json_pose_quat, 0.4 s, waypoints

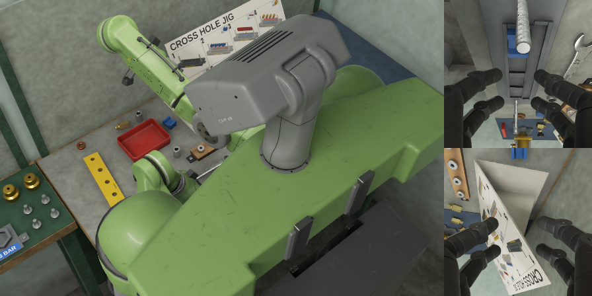R 655 -189 226, 11 -52 -85, 97 23 -1, 43, tips 18 -29 147, 18 30 147, -18 30 147, -18 -30 147. L 346 -72 84, 1 -47 -88, 100 2 0, 35, tips 18 25 147, 18 -26 146, -18 -24 146, -18 24 146. Base. Camera -235 325 1210, 48 -38 -79, -62 -79 1
{"right": {"position": [0.655, -0.189, 0.226], "rotation": [0.214, 0.595, 0.755, -0.175], "gripper": 0.043, "thumb": [0.018, -0.029, 0.147], "index": [0.018, 0.030, 0.147], "middle": [-0.018, 0.030, 0.147], "ring": [-0.018, -0.030, 0.147]}, "left": {"position": [0.346, -0.072, 0.084], "rotation": [0.175, 0.680, 0.691, -0.171], "gripper": 0.035, "thumb": [0.018, 0.025, 0.147], "index": [0.018, -0.026, 0.146], "middle": [-0.018, -0.024, 0.146], "ring": [-0.018, 0.024, 0.146]}, "base": [0.000, 0.000, 0.000]}

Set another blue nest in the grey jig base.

{"right": {"position": [0.661, -0.188, 0.074], "rotation": [0.223, 0.605, 0.742, -0.184]}, "left": {"position": [0.345, -0.073, 0.084], "rotation": [0.174, 0.680, 0.691, -0.171], "thumb": [0.018, 0.026, 0.147], "middle": [-0.018, -0.025, 0.146], "ring": [-0.018, 0.025, 0.146]}}
